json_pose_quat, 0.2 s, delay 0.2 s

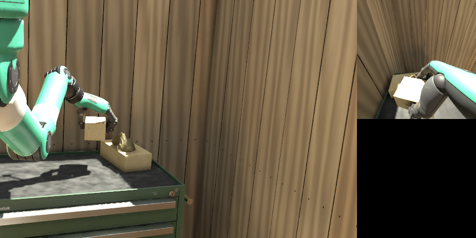R 917 232 165, 47 26 -84, 49 -87 0, 68, tips 19 15 153, 29 103 155, 5 104 155. Camera -607 -631 582, 92 33 -21, 35 -93 8
{"arm": {"position": [0.917, 0.232, 0.165], "rotation": [0.069, -0.928, -0.245, -0.271], "gripper": 0.068, "thumb": [0.019, 0.015, 0.153], "index": [0.029, 0.103, 0.155], "middle": [0.005, 0.104, 0.155]}}

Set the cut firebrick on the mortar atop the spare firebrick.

{"arm": {"position": [0.987, 0.181, 0.186], "rotation": [0.109, -0.882, -0.375, -0.264], "gripper": 0.054, "thumb": [0.024, 0.042, 0.150], "index": [0.029, 0.085, 0.153], "middle": [0.006, 0.095, 0.153]}}
